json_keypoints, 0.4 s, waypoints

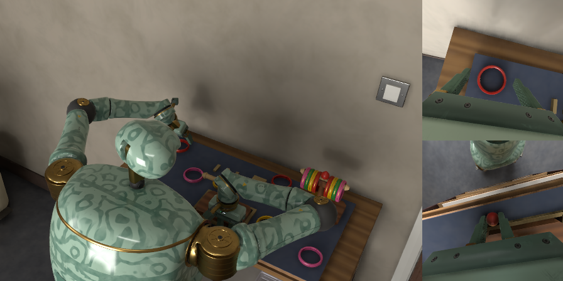R 372 -118 881, 0 -1 -100, 2 100 -1, 26. L 679 260 916, 49 -1 -87, 0 -100 1, 95. Base. Camera -607 -587 2085, 70 38 -61, 50 -86 3
{"right": {"points": [372.4, -117.4, 1001.3, 371.6, -141.0, 881.4, 372.5, -95.3, 881.1]}, "left": {"points": [619.4, 261.0, 1020.0, 678.8, 202.6, 916.1, 678.7, 317.8, 915.2]}, "base": [0.0, 0.0, 0.000]}

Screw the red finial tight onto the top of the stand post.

{"right": {"points": [374.2, -115.6, 1033.5, 373.0, -136.1, 913.5, 373.8, -94.4, 913.6]}, "left": {"points": [619.7, 260.7, 1020.7, 679.0, 202.3, 916.9, 678.9, 317.6, 915.9]}, "base": [0.1, 0.0, 0.000]}
